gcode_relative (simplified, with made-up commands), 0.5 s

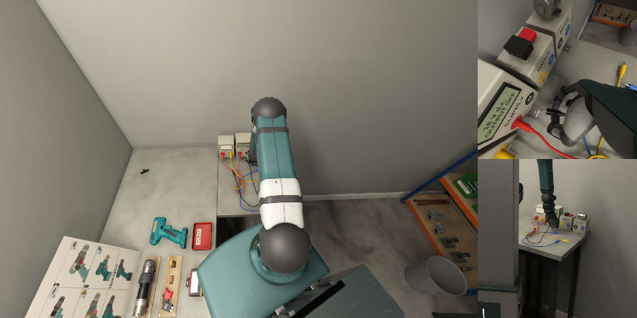R 578 -218 34, 64 34 -69, -31 -71 -64, 1, tips 18 35 107, 24 56 109, 6 46 61. Base. Camera 6 138 950, 53 -28 -80, -47 -88 0

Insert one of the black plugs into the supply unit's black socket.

G91 G1 X21.4 Y-13.7 Z2.3 A0.5 B-2.2 C-4.1 S0.0
M100 (index) -0.1 -1.2 -0.7
M100 (middle) 0.0 -1.0 1.1
